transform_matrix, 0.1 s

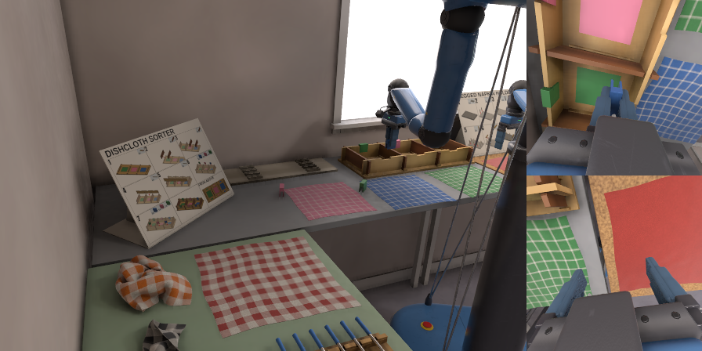R 465 -164 112, 0 0 -100, 50 -86 0, 93. L 414 309 114, 0 1 -100, -88 -48 0, 15. Base. Camera -1259 619 629, 92 12 -38, 13 -99 0
right matrix: 0.865 0.502 0.004 0.465 0.502 -0.865 0.001 -0.164 0.004 0.001 -1.000 0.112; gripper: 0.093
left matrix: 0.480 -0.877 0.000 0.414 -0.877 -0.480 0.011 0.309 -0.009 -0.005 -1.000 0.114; gripper: 0.015
base: 0.000 0.000 0.000

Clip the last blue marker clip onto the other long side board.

right matrix: 0.865 0.502 0.004 0.465 0.502 -0.865 0.002 -0.164 0.004 0.000 -1.000 0.112
left matrix: 0.474 -0.881 0.000 0.427 -0.881 -0.474 0.002 0.269 -0.002 -0.001 -1.000 0.113; gripper: 0.000
